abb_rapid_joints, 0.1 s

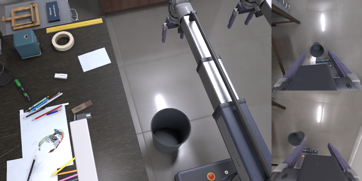R joints 0 149 193 0 -90 0, 793 -170 881, 0 0 -100, 0 -100 0, 80. L joints 0 157 186 0 -90 0, 793 170 881, 0 0 -100, 0 -100 0, 80. Torso joints 631. Camera 37 544 1928, 45 -11 -89, -25 -97 -1
T_ROB_R: MoveAbsJ [0.0,149.1,193.5,0.0,-90.0,0.0], vmax, fine, tool0;
T_ROB_R: g_MoveTo 80.0;
T_ROB_L: MoveAbsJ [0.0,156.7,185.8,0.0,-90.0,0.0], vmax, fine, tool0;
T_ROB_L: g_MoveTo 80.0;
Set_torso [630.7];

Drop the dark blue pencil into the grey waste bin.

T_ROB_R: MoveAbsJ [0.0,149.1,193.5,0.0,-90.1,0.0], vmax, fine, tool0;
T_ROB_L: MoveAbsJ [0.0,156.8,185.8,0.0,-90.1,0.0], vmax, fine, tool0;
